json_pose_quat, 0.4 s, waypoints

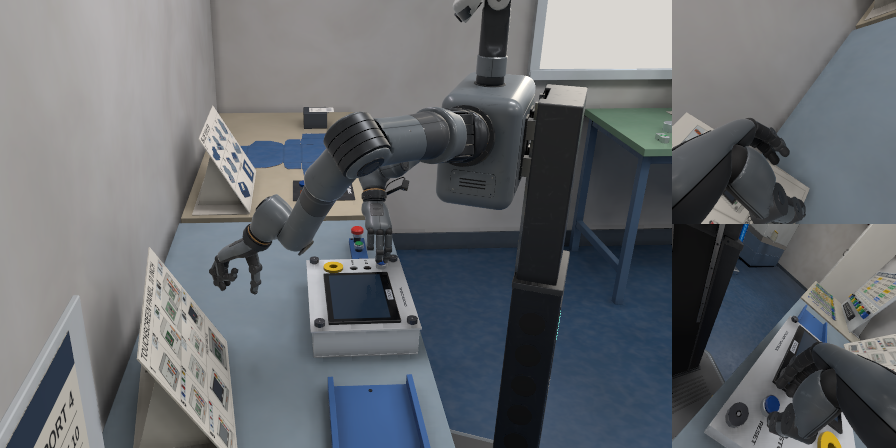R 289 -13 115, 1 1 -100, -42 91 0, 30, tips 17 22 123, 26 69 124, 6 68 124, -13 40 67. L 520 330 152, -1 0 -100, -100 0 1, 57, tips 16 -10 124, 27 -83 125, 6 -83 125, -13 -40 66. Base. Camera -180 1557 928, 32 -85 -41, -93 -36 1
{"right": {"position": [0.289, -0.013, 0.115], "rotation": [0.005, -0.216, 0.976, 0.002], "gripper": 0.030, "thumb": [0.017, 0.022, 0.123], "index": [0.026, 0.069, 0.124], "middle": [0.006, 0.068, 0.124], "ring": [-0.013, 0.040, 0.067]}, "left": {"position": [0.520, 0.330, 0.152], "rotation": [0.001, 0.708, -0.706, -0.004], "gripper": 0.057, "thumb": [0.016, -0.010, 0.124], "index": [0.027, -0.083, 0.125], "middle": [0.006, -0.083, 0.125], "ring": [-0.013, -0.040, 0.066]}, "base": [0.000, 0.000, 0.000]}

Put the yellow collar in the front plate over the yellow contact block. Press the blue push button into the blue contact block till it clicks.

{"right": {"position": [0.289, -0.012, 0.114], "gripper": 0.017, "thumb": [0.017, 0.029, 0.123], "index": [0.025, 0.063, 0.124], "middle": [0.006, 0.060, 0.124]}, "left": {"position": [0.521, 0.330, 0.152], "index": [0.026, -0.084, 0.125], "middle": [0.006, -0.084, 0.125]}}
